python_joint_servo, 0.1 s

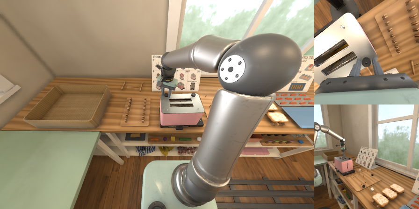R joints 13 15 29 108 -9 60 -135, 483 91 1011, 0 -1 -100, 43 90 0, 33. Torso joints 474. Base. Camera 9 150 1481, 64 0 -77, 0 -100 0
arm.servo_j([0.233, 0.258, 0.510, 1.877, -0.152, 1.043, -2.360])
arm.gripper.move(0.033)
torso.move(0.474)
base.move(0.000, 0.000, 0.000)

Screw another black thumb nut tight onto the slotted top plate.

arm.servo_j([0.238, 0.259, 0.517, 1.878, -0.154, 1.043, -2.402])
